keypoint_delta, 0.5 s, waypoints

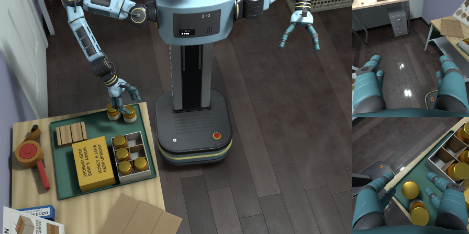R -242 1638 1141, 46 85 -27, -51 1 -86, 63, tips 19 -40 131, 19 39 131, -19 40 131, -19 -40 131. L 434 1363 1209, -10 57 -81, -99 4 16, 112, tips 19 66 131, 19 -66 131, -19 -66 131, -19 66 131. Base. Camera 2547, -2 84 55, 100 3 0

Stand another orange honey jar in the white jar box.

R499539502501502503496501495t500500500i500500500m500501500r500500500 B500500500
